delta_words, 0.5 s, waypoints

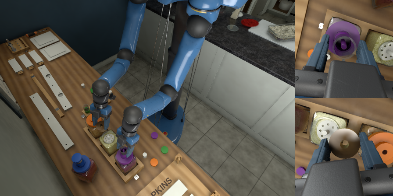R -230 831 480, -12 94 -32, -93 0 37, 55. L -99 826 343, -22 94 -26, -77 0 64, 52. Base. Camera 1913, 1 78 62, 100 -1 0

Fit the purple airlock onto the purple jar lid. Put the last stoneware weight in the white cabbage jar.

R right 23 down 5 near 25 close 7 L right 6 up 45 away 3 tipaway 0 close 10
